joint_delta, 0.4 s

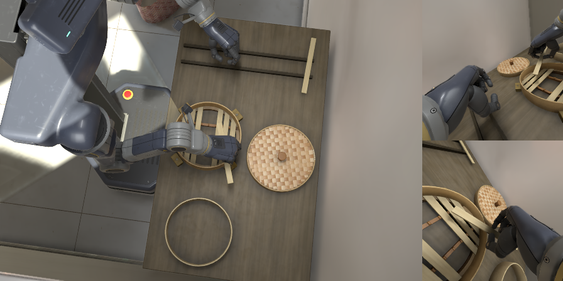R joints 0 3 -12 127 -6 -89 -11, 417 -157 88, 12 -18 -98, 95 29 6, 5, tips 17 32 107, 18 60 109, 7 44 68, -10 41 61, -21 40 55. L joints 87 79 -121 132 20 -17 68, 380 122 136, 20 -47 -86, -87 32 -38, 9, tips 18 -30 107, 18 -64 107, 6 -43 74, -10 -40 66, -21 -39 59. Torso joints 559. Base. Camera 425 -422 1463, -4 21 -98, 99 14 -1

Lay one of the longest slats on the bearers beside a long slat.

R371451375507245453791495t500503498i500496498m500500500r500500501l500500500 L499499500499500500500501t500500500i500500500m500500500r500500500l500500500
